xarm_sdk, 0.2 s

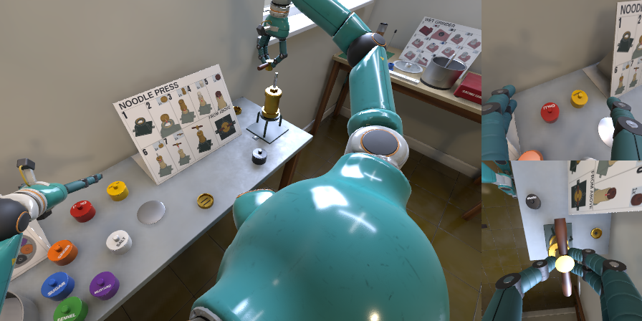R 491 -453 325, 4 0 -100, 100 0 4, 15, tips 0 -15 144, 12 16 146, -12 18 146. L 552 246 197, 71 -38 -60, -47 -88 0, 126, tips 0 75 145, 12 -74 147, -12 -74 147. Base. Camera -2 208 691, 46 -51 -73, -71 -71 5
right.set_servo_cartesian([490.6, -453.4, 325.2, 177.6, 0.1, 90.3])
right.set_gripper_position(100)
right.move_thumb(0.0, -14.8, 143.8)
right.move_index(11.5, 16.5, 145.6)
right.move_middle(-11.5, 17.7, 146.0)
left.set_servo_cartesian([552.2, 246.0, 197.1, -179.7, -53.3, -28.4])
left.set_gripper_position(850)
left.move_thumb(0.0, 75.1, 145.4)
left.move_index(11.5, -74.1, 146.5)
left.move_middle(-11.5, -74.1, 146.5)
base.move(0.0, 0.0, 0.0)

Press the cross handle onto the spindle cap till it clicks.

right.set_servo_cartesian([500.1, -489.1, 336.2, 177.4, 0.6, 90.3])
right.set_gripper_position(3)
right.move_thumb(0.0, 14.8, 126.3)
right.move_index(11.5, -7.5, 134.7)
right.move_middle(-11.5, -8.3, 134.0)
left.set_servo_cartesian([552.3, 246.0, 198.1, -179.7, -53.4, -28.5])
